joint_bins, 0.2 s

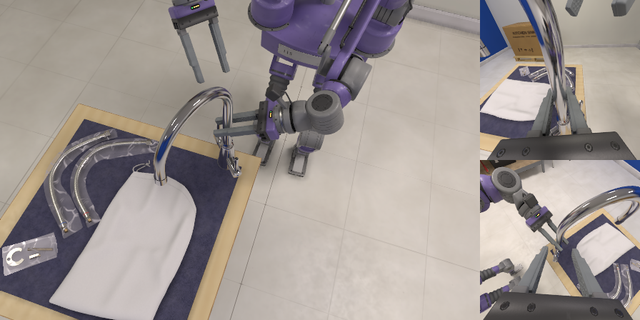R joints 15 1 78 37 67 106, 492 -180 366, 39 44 -81, 75 -66 0, 48. L joints -12 25 109 66 65 91, 536 -148 240, 18 -89 -41, -98 -20 1, 22. Torso joints 235. Camera 969 5 931, -46 -11 -88, -30 95 4

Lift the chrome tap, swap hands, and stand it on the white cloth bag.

125 130 131 127 126 130 153 128 128 128 128 128 128 0 128
